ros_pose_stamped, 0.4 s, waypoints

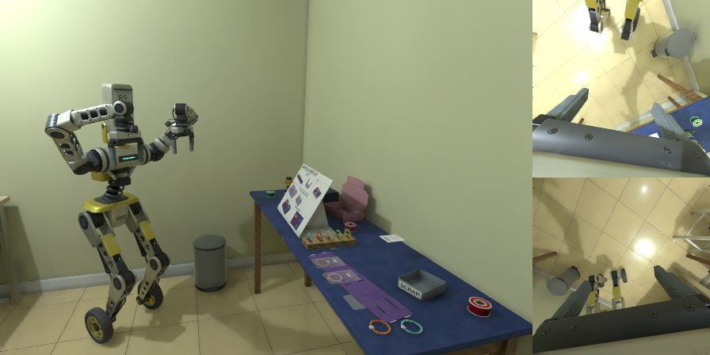R 474 -260 363, 0 0 -100, 0 -100 0, 110. L 380 135 354, 0 0 -100, 0 100 0, 110. Base. Camera 1572 -1029 589, -49 84 -23, 86 51 1
right_pose: {position: {x: 0.4735, y: -0.2597, z: 0.3627}, orientation: {x: -1.000, y: 0.000, z: -0.001, w: 0.000}}
right_gripper: {position: 0.1100}
left_pose: {position: {x: 0.3797, y: 0.1350, z: 0.3540}, orientation: {x: -0.001, y: 1.000, z: 0.000, w: 0.001}}
left_gripper: {position: 0.1100}
base: {forward: 0.0000, left: 0.0000, turn_left: 0.000}

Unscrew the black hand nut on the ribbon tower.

right_pose: {position: {x: 0.4748, y: -0.2592, z: 0.3624}, orientation: {x: -1.000, y: 0.000, z: 0.000, w: 0.000}}
left_pose: {position: {x: 0.3806, y: 0.1352, z: 0.3535}, orientation: {x: -0.001, y: 1.000, z: 0.000, w: 0.000}}
base: {forward: 0.1084, left: 0.0054, turn_left: 0.095}
